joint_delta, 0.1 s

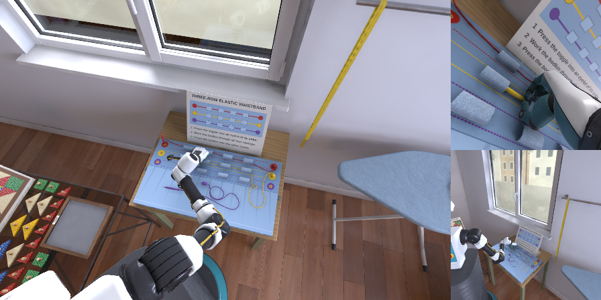R joints 4 28 83 -5 -66 55, 425 -506 -3, -6 -5 -100, 62 -78 0, 0, tips 18 36 107, 19 53 108, 6 43 74, -10 40 66, -22 39 59. Torso joints 359. Base. Camera -95 -278 1118, 38 -29 -88, -62 -79 -1

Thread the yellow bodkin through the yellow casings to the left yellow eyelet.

R510492491495500496500t500501499i500497500m500500499l500500499 B500500500
